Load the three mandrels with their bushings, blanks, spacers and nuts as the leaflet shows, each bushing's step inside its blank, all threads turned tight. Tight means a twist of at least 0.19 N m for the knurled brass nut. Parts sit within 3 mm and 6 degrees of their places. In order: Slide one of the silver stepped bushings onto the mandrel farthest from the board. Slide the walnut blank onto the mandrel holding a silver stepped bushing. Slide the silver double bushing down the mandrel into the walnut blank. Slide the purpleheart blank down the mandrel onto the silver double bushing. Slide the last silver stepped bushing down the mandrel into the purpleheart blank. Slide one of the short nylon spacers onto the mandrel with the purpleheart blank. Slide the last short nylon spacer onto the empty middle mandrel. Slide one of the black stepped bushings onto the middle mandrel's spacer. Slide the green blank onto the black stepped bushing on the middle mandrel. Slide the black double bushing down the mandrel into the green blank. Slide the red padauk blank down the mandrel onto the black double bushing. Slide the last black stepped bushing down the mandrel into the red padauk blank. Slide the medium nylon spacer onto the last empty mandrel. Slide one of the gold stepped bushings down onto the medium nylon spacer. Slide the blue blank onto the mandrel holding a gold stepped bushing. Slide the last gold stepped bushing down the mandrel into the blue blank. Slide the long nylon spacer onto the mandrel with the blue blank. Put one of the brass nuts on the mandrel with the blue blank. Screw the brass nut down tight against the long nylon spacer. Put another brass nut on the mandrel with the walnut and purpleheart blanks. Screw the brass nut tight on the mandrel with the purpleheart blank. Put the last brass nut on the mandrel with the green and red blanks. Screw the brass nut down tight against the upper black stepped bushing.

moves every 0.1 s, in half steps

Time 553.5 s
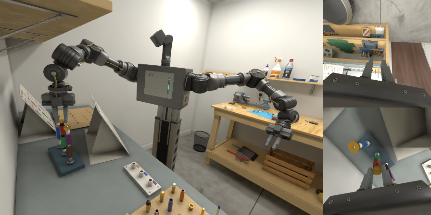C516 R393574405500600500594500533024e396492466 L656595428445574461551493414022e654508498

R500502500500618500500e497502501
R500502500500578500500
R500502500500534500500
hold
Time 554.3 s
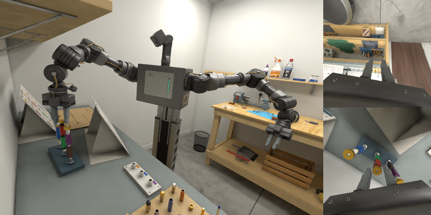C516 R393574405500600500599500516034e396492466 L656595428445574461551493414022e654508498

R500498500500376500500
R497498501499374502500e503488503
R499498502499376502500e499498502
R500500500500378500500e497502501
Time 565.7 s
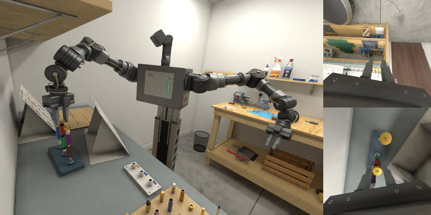C516 R393575405500600500520500598032e397490467 L656595428445574461551493414022e654508498

R500500500500388500500e500500500
R498500499500388500500e498504499
R498500499500388500500e498506499
R498500499500386500500e500502500
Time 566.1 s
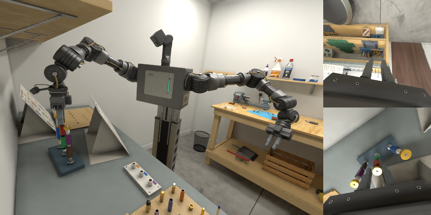C516 R393575405500600500447500585032e397490467 L656595428445574461551493414022e654508498

R500500500499388502500e500498500
R502498501499400502484
R499500502500472500500e496506500
R499500502500550500500
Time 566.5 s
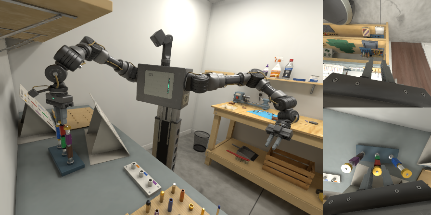C516 R393575405500600500409500540024e397489467 L656595428445574461551493414022e654508498

R500500500500600500500
R500500500500614500500e494518498
R500500500498616499500e496510498
R500500500498614499504e497502501
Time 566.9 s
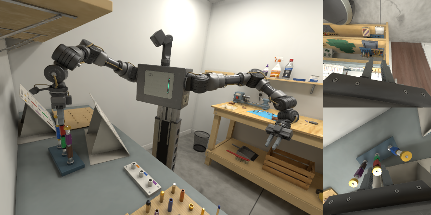C516 R393575405499600500450500587023e395493466 L656595428445574461551493414022e654508498

R500500500498612499500e497500501
R500500500498612499500e498500499
R500500500498612499500e497500501
R500500500498612499500e497500501
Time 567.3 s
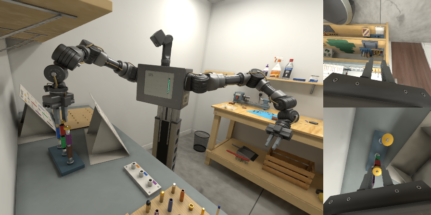C516 R393575405499600500533500594023e395493466 L656595428445574461551493414022e654508498

R501500498498612499500e497500501
R501500498498612499500e497500501
R501500498498612499500e499498502
R501500498498608499500
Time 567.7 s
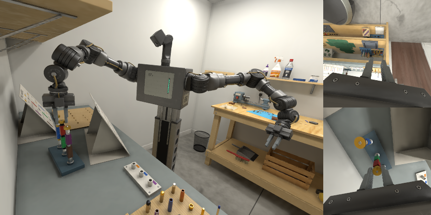C516 R393575405500600500589500546023e395493466 L656595428445574461551493414022e654508498

R501500498500586500500e498500504
R499500497500560500500
R500500500500484500500e500502500
hold
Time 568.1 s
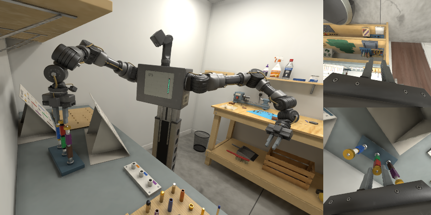C516 R393575405500600500599500512024e395494466 L656595428445574461551493414022e654508498

hold
hold
hold
R500500500500530500500e502494501
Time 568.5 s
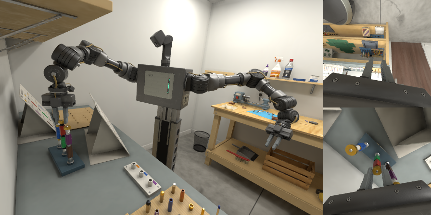C516 R393575405500600500597500522023e395494466 L656595428445574461551493414022e654508498

R500500500500560500500
R500500500500580500500e500498500
R500500500500578500500
R499500502500554500500
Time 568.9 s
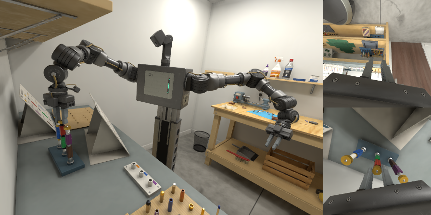C516 R393575405500600500598500479024e395494466 L656595428445574461551493414022e654508498

hold
hold
hold
R500500500500546500500e504494500
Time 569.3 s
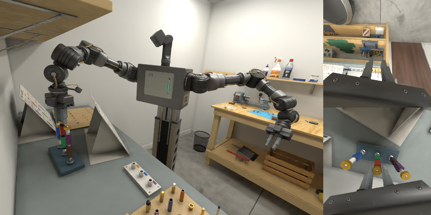C516 R393575405500600500595500469024e395494466 L656595428445574461551493414022e654508498

R500500500500586500500
R500500500500574500500
hold
hold
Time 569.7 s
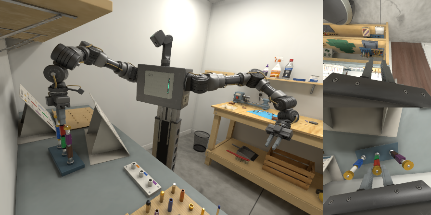C516 R393575405500600500575500434024e395495466 L656595428445574461551493414022e654508498

hold
R500500500500502500514
hold
hold
hold
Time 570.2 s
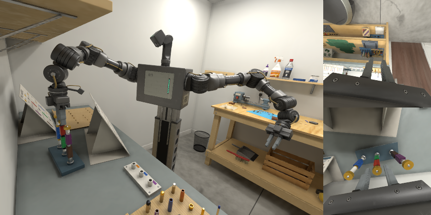C516 R393575405500600500575500433038e395495466 L656595428445574461551493414022e654508498

hold
hold
R499492502
R499476502e503480508
R504470510497498501500e494464519
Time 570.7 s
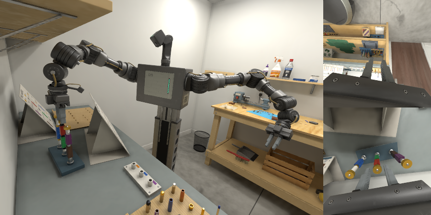C516 R393572405500600500574500433038e395494466 L656595428445574462551493414022e654508498

R513478527495494502500e471460538
R516492555490486502507
R511500583487476501500
R499502601483470499500
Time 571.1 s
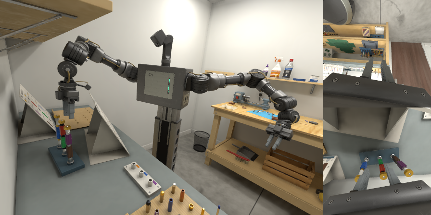C516 R396570414498600494580498440045e385488477 L656596428445574462551493414022e654508498

R484502610482466497500
R467498610482466497500e407500634
R454494604481468499500
R439492598481476503500
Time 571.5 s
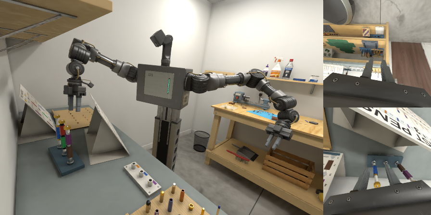C516 R390570435502598481591491460045e366487503 L656595428445574461551493414022e654508498

R429490592482482507500
R420486586481488514500
R414484581480494517500e467526636
R411484578481498518500e476530629
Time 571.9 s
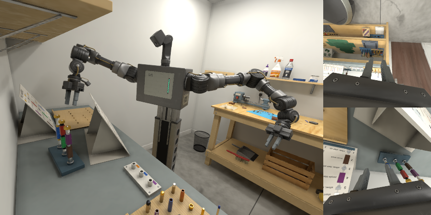C516 R373567454495594466595494470045e356493530 L656595428445574461551493414022e654508498

R410482575485500515500
R420484566490500513500
R434490555494500508500
R455494535
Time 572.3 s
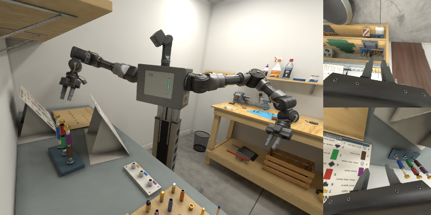C516 R360565465488591460596499471045e353500551 L656595428445574461551493414022e654508498

R475496518499500502500
hold
hold
hold
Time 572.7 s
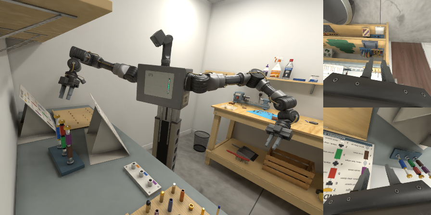C516 R357564468488591460596500471045e353502555 L656595428445574461551493414022e654508498

hold
hold
hold
hold
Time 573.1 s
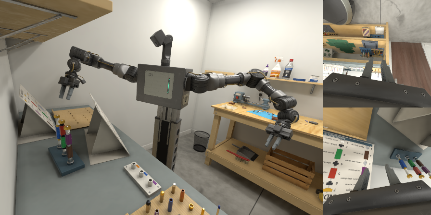C516 R356564468488591460596500471045e353502554 L656595428445574461551493414022e654508498

hold
hold
hold
hold
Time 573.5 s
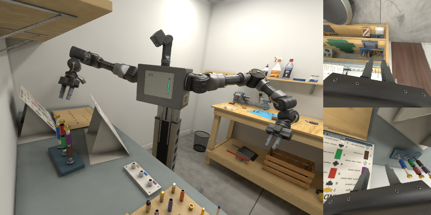C516 R357564468488591460596500471045e353502554 L656595428445574461551493414022e654508498

done
